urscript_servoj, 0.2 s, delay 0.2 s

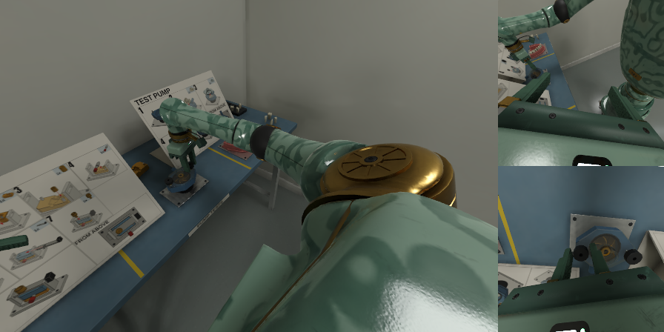R joints 62 37 -46 67 99 -122 41, 566 -352 83, 0 0 -100, -31 95 0, 33. L joints 54 37 -38 111 -95 95 -98, 382 53 279, -29 -84 -46, -81 47 -35, 110. Torso joints 371. Base. Camera 102 -68 552, 42 -59 -69, -82 -58 0
servoj([1.0904, 0.6495, -0.8089, 1.1662, 1.7357, -2.1220, 0.7142]) # right
rq_move(178) # right
servoj([0.9512, 0.6375, -0.6689, 1.9421, -1.6647, 1.6623, -1.7156]) # left
rq_move(0) # left
set_torso([0.371])
set_base([0.000, 0.000, 0.0000])

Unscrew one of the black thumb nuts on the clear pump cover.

servoj([1.1215, 0.6689, -0.8764, 1.1645, 1.7579, -2.0785, 1.6280]) # right
rq_move(180) # right
set_base([0.000, 0.000, -0.0001])
